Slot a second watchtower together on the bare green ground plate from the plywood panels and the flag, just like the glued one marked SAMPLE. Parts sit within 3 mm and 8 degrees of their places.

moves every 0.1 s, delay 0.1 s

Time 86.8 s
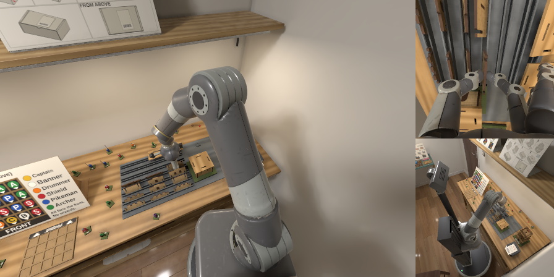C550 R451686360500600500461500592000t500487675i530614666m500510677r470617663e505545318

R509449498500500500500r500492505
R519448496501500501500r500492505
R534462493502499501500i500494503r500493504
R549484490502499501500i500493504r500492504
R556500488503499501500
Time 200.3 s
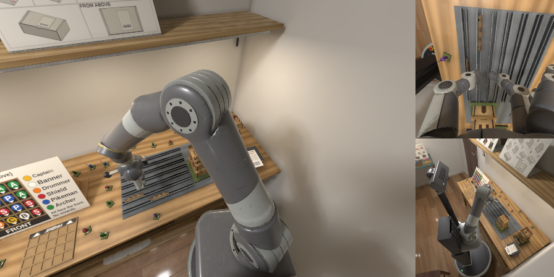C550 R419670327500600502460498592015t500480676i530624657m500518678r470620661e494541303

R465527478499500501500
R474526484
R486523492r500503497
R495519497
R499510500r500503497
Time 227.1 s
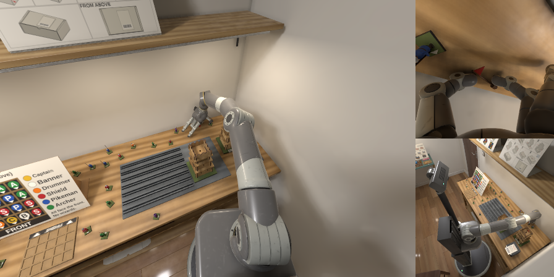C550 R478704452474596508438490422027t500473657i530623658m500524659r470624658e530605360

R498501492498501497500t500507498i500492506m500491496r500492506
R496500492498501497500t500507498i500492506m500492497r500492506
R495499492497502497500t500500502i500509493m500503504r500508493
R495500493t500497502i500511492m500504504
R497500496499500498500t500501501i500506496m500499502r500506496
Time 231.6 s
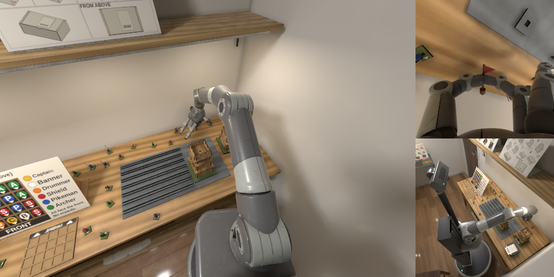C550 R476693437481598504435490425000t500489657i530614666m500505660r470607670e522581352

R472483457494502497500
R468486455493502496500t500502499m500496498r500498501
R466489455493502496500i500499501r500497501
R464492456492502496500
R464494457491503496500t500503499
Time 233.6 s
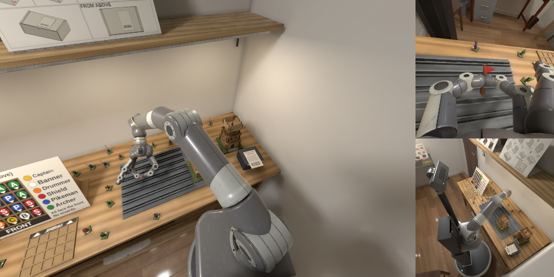C550 R417677333511562422406481472000t500489657i530608669m500506660r470607670e479586335

R493506457478509489500e492526503
R494509460479508490500
R496513468481507491500
R497516476484507492500
R499517485488505494500
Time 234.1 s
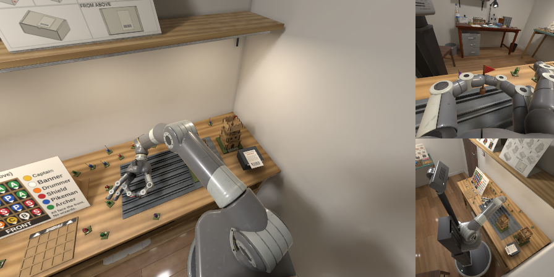C550 R414680310507525403401494492000t500489657i530608669m500506660r470607670e475601337

R500516493492503496500m500495497
R500510498496502499500t500501500i500498501m500496497r500499501
Rm500496498
Ri500499501
Rr500501500
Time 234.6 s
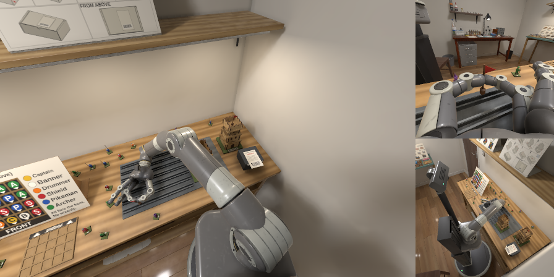C550 R413686306502511401400500498000t500489657i530606670m500505660r470606670e474611339

R500501500i500501500
R500502500
R501502500r500501499
R501503500
R500505500
R500506500r500499500
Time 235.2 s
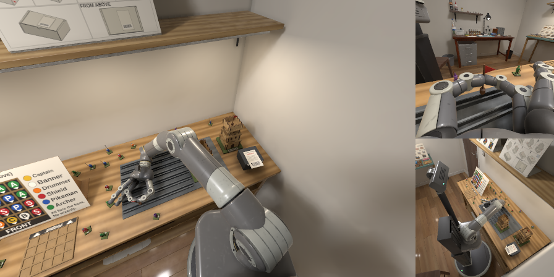C550 R413687306502511401400500498000t500489657i530607670m500505661r470608670e474612339

R500506500
R500504500
R500502500
R500501500
hold
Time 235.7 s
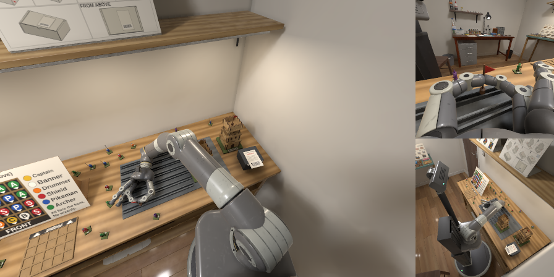C550 R413690306502511401400500498000t500489657i530607670m500505661r470607670e474614339

hold
Rt500501500m500498498
Rt500501500m500499500
Rt500499500m500501500
Rt500497500m500503500
Rt500495500m500504500
Rt500492500i500503498m500509500r500503498
Rt500488501i500510493m500513500r500510493
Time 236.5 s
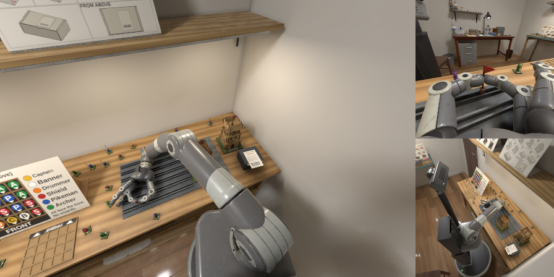C550 R413690306502511401400500498000t500486657i530607670m500508661r470607670e474615339

Rt500492500i500513491r500512492
Ri500512491r500511492
Rt500499500i500508493r500508494
Rr500506495
Ri500503497
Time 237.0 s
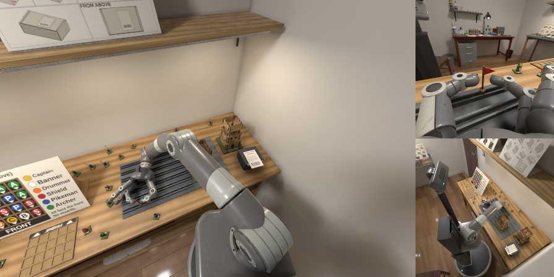C550 R413690306502511401400500498020t500477658i530622659m500520661r470621660e474615339

R501500501r500503498
hold
hold
hold
R500498503500501499500
R500495511502502498500
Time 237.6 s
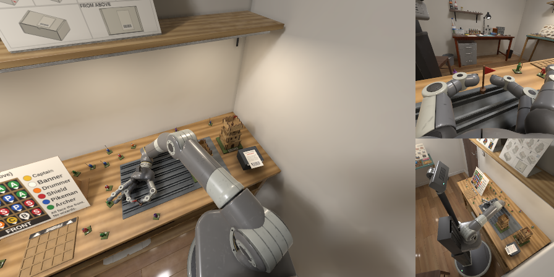C550 R413690306502511401400500498020t500477658i530624657m500521661r470625657e474615339

R500489514505504497500
R501481508509508493500e511456502
R502475501512512490500t500496500m500504499e517438500
R502472499514514488500t500490500m500510499e523431496
R502471499515515487500e525431490
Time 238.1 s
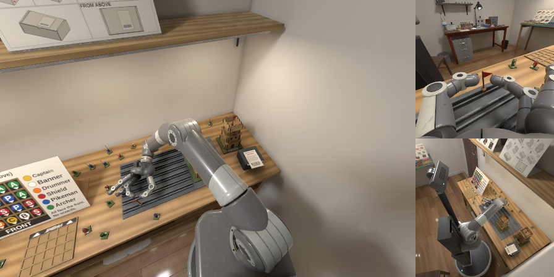C550 R413683310492524403401510511021t500477658i530624657m500521660r470625657e479597340

R501472499515514488500e519435480
R501473497514512489500
R501478497511510491500
R501485499508507494500
R500493501504503497500
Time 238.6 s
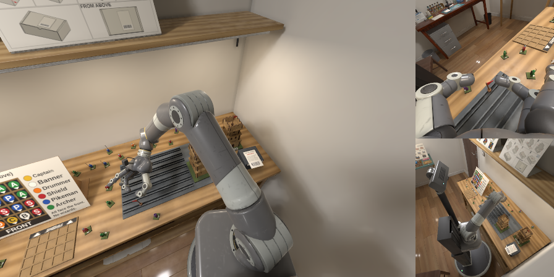C550 R413669310477551417412525540040t500468658i530624657m500530660r470625657e488564329

R499497500
hold
hold
hold
Rt500495506m500506506
Rt500479516m500523516
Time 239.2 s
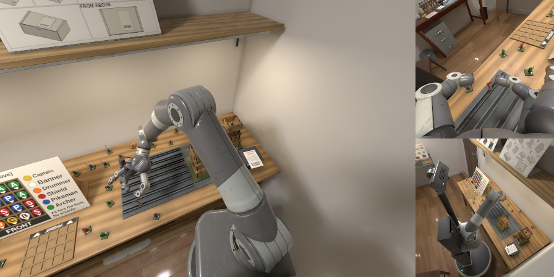C550 R413667310476554420413525543040t500467658i530624657m500530660r470625657e489561326

Rt500458520m500545519
Rt500449513m500549512
Rt500463504m500532503
Rm500518498
Rt500490497
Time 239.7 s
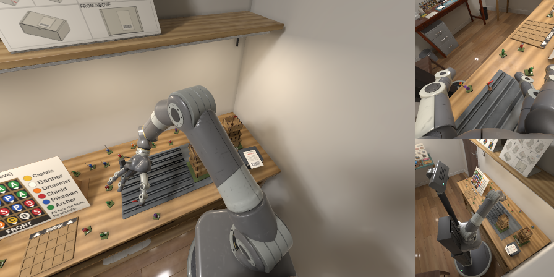C550 R413667309476554419413525543134t500422679i530624657m500580680r470625657e489561326

Rm500504499
Rt500500499m500497500
R501497499503503498500t500511499m500488500
R500494499505505496500t500511500m500488500
R500494499504503497500t500510499m500489499
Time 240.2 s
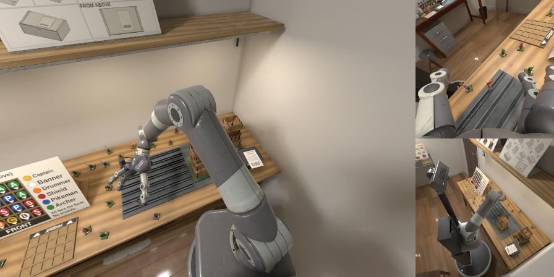C550 R413667309475556421414526545149t500413677i530624657m500585679r470625657e489559324

Rt500508499m500489499
Rt500507500m500489500
Rt500506500m500488500
Rt500507500m500487500
Rt500507500m500488500
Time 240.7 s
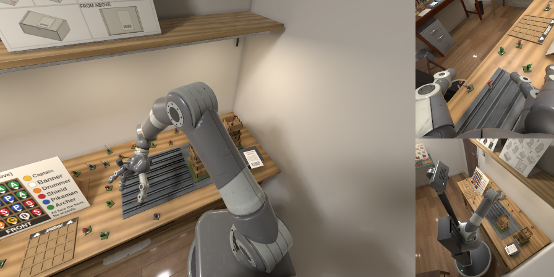C550 R413665309475559423416527548118t500426676i530624657m500567678r470625657e490556322

Rt500508499m500488500
Rt500508499m500488500
Rt500509500m500488500
R501500499500500499500t500509500m500488500
R502501498501501497500t500510500m500488500
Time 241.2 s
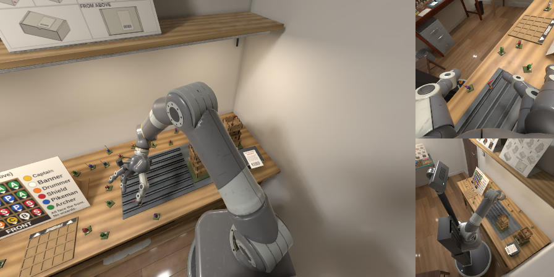C550 R413665309475559423416527548091t500435676i530624657m500550678r470625657e489556322

R502502497502501495500t500510500m500488500
R503502496503501494500t500510500m500488500e499497495
R504503495503501492500t500512500m500488500e500496495
R505504495504501491500t500512500m500488500e498495493
R504504494505501490500t500512500m500488500e497494491
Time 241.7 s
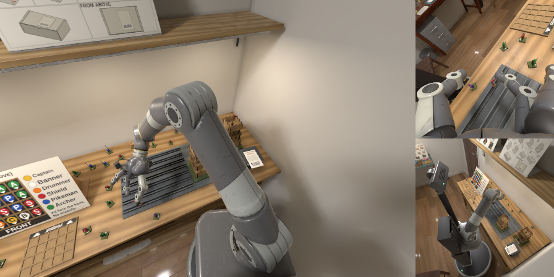C550 R415667308480564426420533551057t500450676i530624657m500530678r470625657e489554319

R504504494507502488500t500512500m500495500e497493489
R505504495508503488500t500512500m500495500e498492487
R505503496508504488500t500512500e498492486
R505503496509505487500t500512500e498492486
R504503497511505488500t500512500e498491485
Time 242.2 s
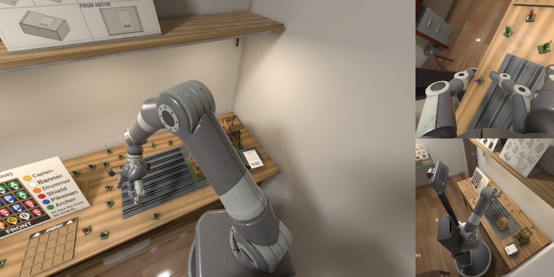C550 R418669305492576436432543559029t500467676i530624657m500520678r470625657e487551313

R503502498512506489500t500502499i500500501m500496498r500499501e499491485
R502501499512507489500t500503498i500496504m500491497r500496503e499491485
R501500500513507490500t500501500i500501500m500499500r500500499e499491484
R500499500513507492500t500505500i500499501m500498500r500499500
R498497500513508494500t500507499i500497503m500495498r500494505e501491484
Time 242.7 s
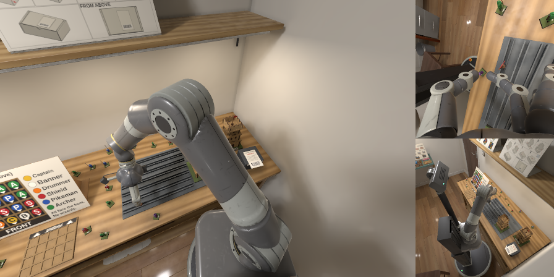C550 R419671305503589455450541577014t500476675i530623659m500513676r470622659e487546305

R497497501513508495500t500502500i500501499m500504501r500502499
R496496502513508496500e502492486
R495495501512508497500t500499501e503493487
R494494501512508499500e503493487
R494494500511508500500e503493487
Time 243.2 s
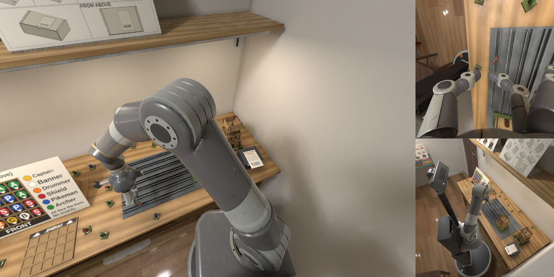C550 R418669306506596474466526590014t500480675i530624658m500517677r470624658e488541297

R493493500509507501500e503494488
R493493500508506501500e502495490
R494494500508506501500e502495491
R495495500506505502500e503496492
R496495499505504502500e502497494
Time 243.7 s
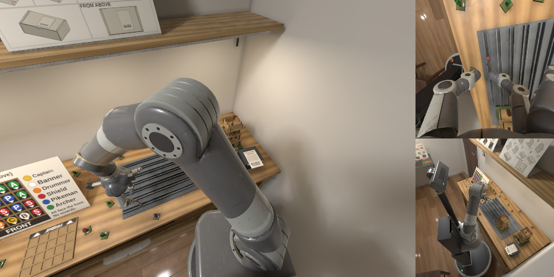C550 R414666306503600493480507598016t500479676i530624657m500518678r470625657e489538290

R496496500504503501500
R497497500503502501500
R498498500
hold
hold
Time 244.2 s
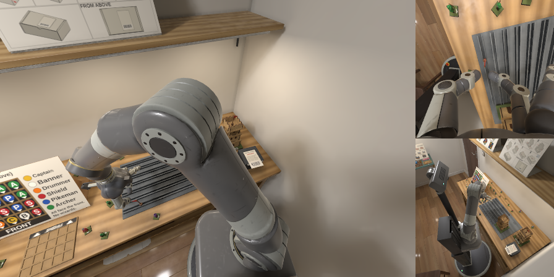C550 R412664306500600500485500599016t500479676i530624657m500518678r470625657e490537288

R500507500
R500514499
R500517500
R501518500
R501516500500501501500
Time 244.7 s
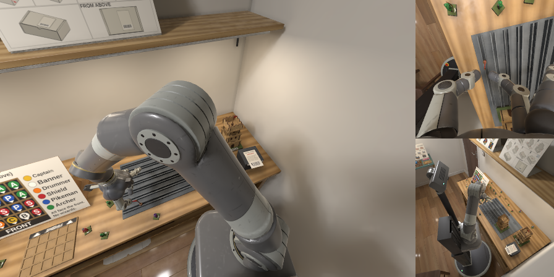C550 R412669306500600500485500599016t500479676i530624657m500518678r470625657e487539289

R500512500
R501507500
hold
hold
hold
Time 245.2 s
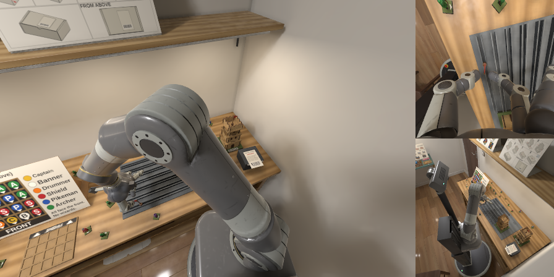C550 R412675306500600500486500599016t500479676i530624657m500518678r470625657e485541290

R499505499
R499511499500500499500
R499514500
R500514500
R500512500
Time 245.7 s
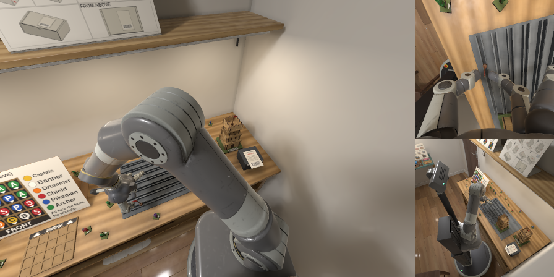C550 R411678306501600499486501599016t500479676i530624657m500518678r470625657e483543291

R501510500
R500506500
hold
hold
Rt500504500m500497500
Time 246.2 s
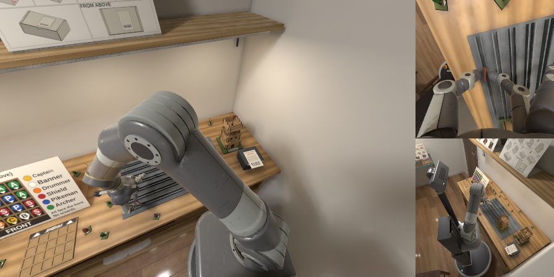C550 R411683306500600500486501599016t500479676i530624657m500518678r470625657e480545292

Rt500505500m500496500
Rm500496500
Rt500505500m500496500
Rt500505500m500496500
Rm500496500
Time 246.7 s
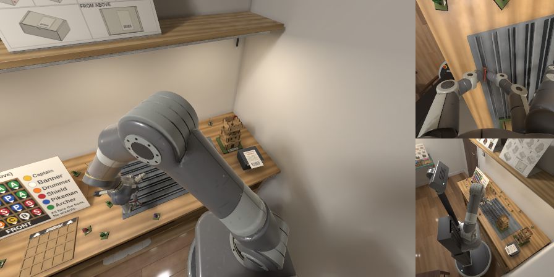C550 R411683306500600500486500599006t500485676i530624657m500513678r470625657e480545292

Rt500505500m500495500
Rt500505500m500495500
Rt500502499m500497499
Rt500506497i500497503m500490495r500497502
Rt500510495i500493506m500482491r500493506
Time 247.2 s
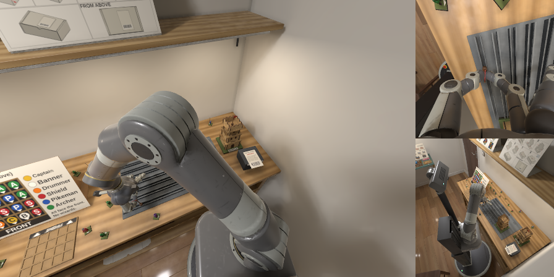C550 R411683306500600500486500599000t500488676i530624657m500510678r470625657e480544292

R501500500t500512494i500493506m500481490r500492506
Rt500512495i500492506m500481491r500492506
Ri500492506r500492506
Rt500512495i500492506r500492505
Ri500492505r500492505
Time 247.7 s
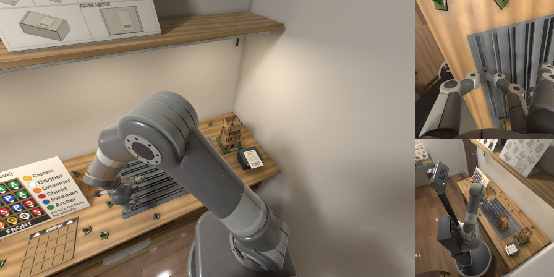C550 R411683306500600500486500599000t500490675i530613666m500509677r470613666e480544292

Ri500492505r500492505
R500498500i500494504r500492505
R500489500i500493504r500492505
R503479502500501500500i500495503r500492504
R514473510500507500500
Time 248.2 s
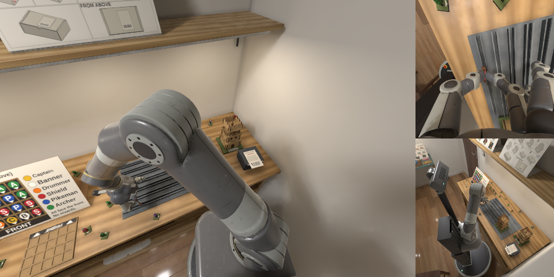C550 R412681306500600500486500599000t500490675i530604672m500509677r470602673e482543291

R526469519500513500500
R535468526500516500500i500499500r500497501
R539468528500518499500
R540469528500519499500
R539469529500519499500i500497501
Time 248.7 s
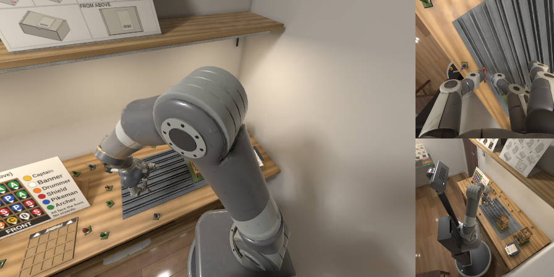C550 R428662319500600500514500599000t500490675i530600674m500509677r470595676e498533288

R540469529499519499500
R539469529499519499500i500496502
R540469529500519498500
R540468529500519498500
R539468529500519499500
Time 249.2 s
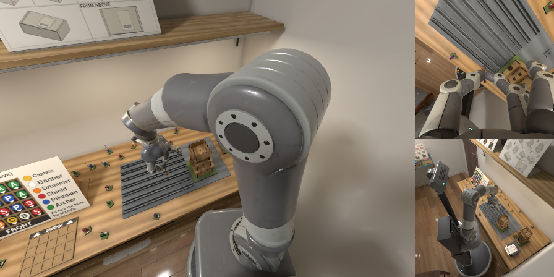C550 R450645335500600500549500587000t500490675i530596676m500509677r470595676e515526282

R539469530500519499500
R540469530499519499500
R540469529499519499500
R539469529500519498500
R539472529500519498500
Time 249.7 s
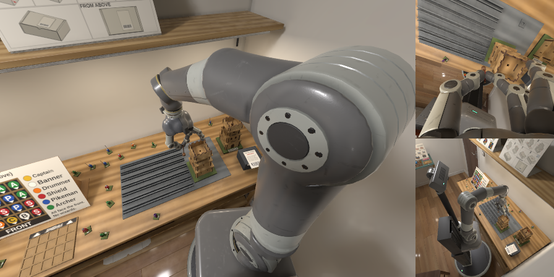C550 R472627351500600499578501563000t500490675i530595676m500509677r470595676e526523276

R536490528500517499500
R531511524500515499500
R519527515500509499500
R507532506500504499500
R502528501
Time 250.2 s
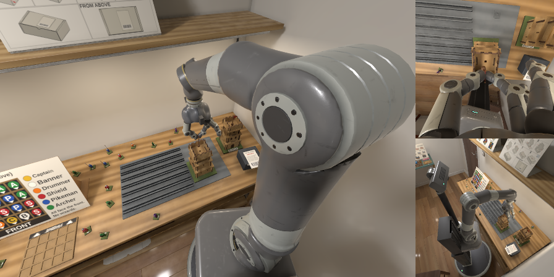C550 R488630362501600498591500541000t500490675i530595676m500509677r470595676e526524280

R500520500
R500510500
hold
hold
hold
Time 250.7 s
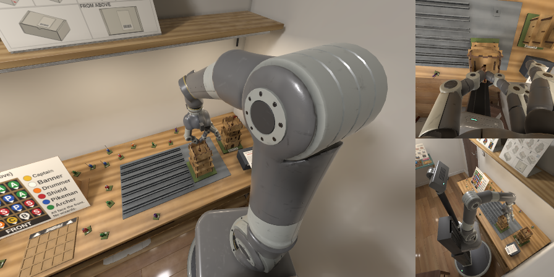C550 R488637363502600498591499540000t500490675i530595676m500509677r470595676e524525283

hold
R500501500502499498500
R500501501504498496500
R499502501
R499503500
R500505500500500499500
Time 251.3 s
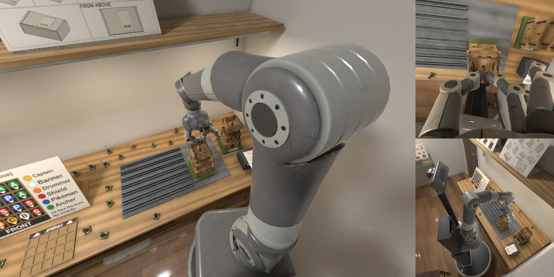C550 R488637363505600502591495542000t500490675i530595676m500509677r470595676e524524282

R500505500
R500505500
R500504500
hold
hold
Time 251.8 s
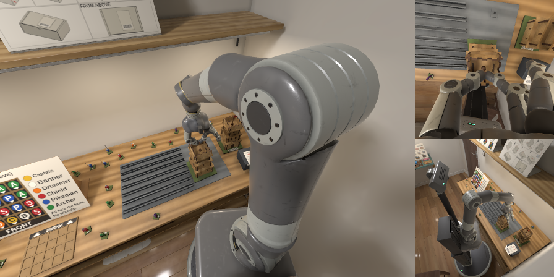C550 R488640363506600502591494542000t500490675i530595676m500509677r470595676e523525284

hold
Rt500506498m500490496
Rt500501500m500499500
Rt500498500m500501500
Rt500497500m500503500
Rt500496499m500503499
Rt500491500i500508496m500508500r500509496
Rt500489500i500517491m500511500r500519490
